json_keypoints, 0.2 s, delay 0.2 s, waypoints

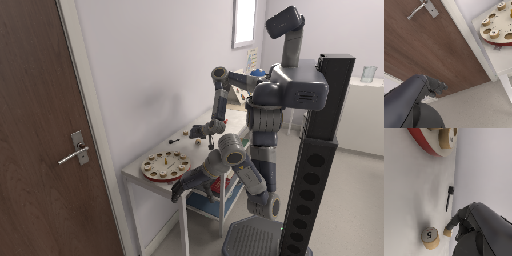R 478 -111 848, 25 -73 -64, 95 32 0, 32, tips 15 14 124, 15 79 125, 7 43 74, -10 40 66, -22 39 59. L 251 426 930, 0 0 -100, -98 -20 0, 96, tips 15 12 123, 21 -106 124, 4 -106 125, -13 -107 122, -28 -104 102. Base. Camera 15 900 1430, 40 -81 -42, -90 -43 -4
{"right": {"points": [448.2, -24.2, 925.5, 453.3, -119.7, 848.4, 502.4, -102.8, 848.3], "thumb": [15.1, 14.2, 124.4], "index": [15.1, 78.9, 125.2], "middle": [6.6, 43.2, 73.6], "ring": [-9.9, 40.0, 66.4], "little": [-21.7, 38.8, 59.3]}, "left": {"points": [250.7, 426.2, 1050.3, 194.4, 414.7, 930.1, 307.9, 438.3, 930.5], "thumb": [15.1, 12.0, 123.1], "index": [21.1, -105.7, 124.2], "middle": [4.0, -106.2, 125.3], "ring": [-12.5, -106.9, 121.5], "little": [-28.1, -104.4, 102.2]}, "base": [0.0, 0.0, 0.000]}

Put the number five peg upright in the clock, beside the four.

{"right": {"points": [448.0, -25.2, 899.2, 458.2, -118.8, 822.1, 496.8, -105.6, 821.9], "thumb": [15.2, 21.8, 124.5], "index": [15.1, 70.0, 125.2], "middle": [6.7, 43.5, 72.7], "ring": [-9.9, 40.1, 65.7], "little": [-20.9, 38.6, 59.9]}, "left": {"points": [251.1, 425.1, 1050.7, 194.6, 413.7, 930.5, 308.2, 437.3, 930.9]}, "base": [0.1, 0.4, 0.000]}
